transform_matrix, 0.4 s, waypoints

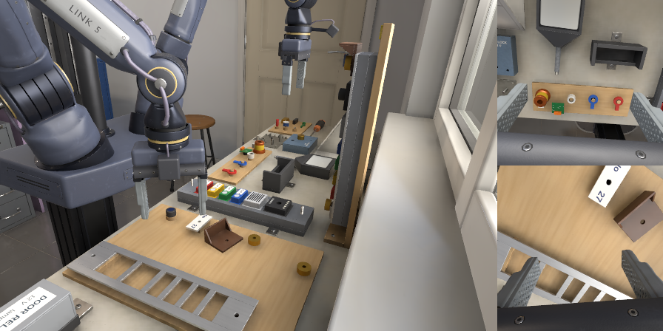R 404 -220 853, 0 0 -100, 82 58 0, 87. L 461 244 1003, 0 0 -100, 0 -100 0, 110. Base. Camera 721 -601 1149, -38 83 -40, 90 43 3
right matrix: -0.578 0.816 -0.002 0.404 0.816 0.578 0.003 -0.220 0.004 0.000 -1.000 0.853; gripper: 0.087
left matrix: 1.000 0.000 -0.002 0.461 0.000 -1.000 0.000 0.244 -0.002 0.000 -1.000 1.003; gripper: 0.110
base: 0.000 0.000 0.000

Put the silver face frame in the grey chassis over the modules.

right matrix: -0.965 0.261 0.000 0.425 0.261 0.965 0.005 -0.283 0.001 0.005 -1.000 0.851
left matrix: 1.000 0.000 -0.002 0.461 0.000 -1.000 0.002 0.244 -0.002 -0.002 -1.000 1.003
